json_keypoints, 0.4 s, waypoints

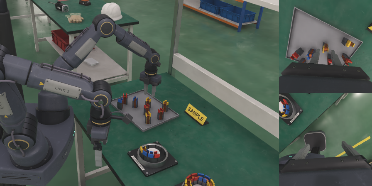R 361 -260 266, 0 0 -100, 0 -100 0, 110. L 517 421 98, 0 0 -100, 86 -51 0, 37. Base. Camera 501 -1064 980, -2 86 -51, 100 5 4
{"right": {"points": [361.4, -260.3, 386.2, 361.1, -195.3, 266.2, 361.1, -325.3, 266.2]}, "left": {"points": [516.7, 421.6, 218.0, 541.1, 406.8, 98.0, 492.3, 436.0, 98.0]}, "base": [0.0, 0.0, 0.000]}

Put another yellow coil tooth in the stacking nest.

{"right": {"points": [361.7, -260.2, 386.2, 361.3, -195.1, 266.2, 361.3, -325.1, 266.2]}, "left": {"points": [516.9, 419.5, 184.2, 541.3, 404.9, 64.2, 492.3, 433.7, 64.2]}, "base": [0.1, 0.0, 0.000]}
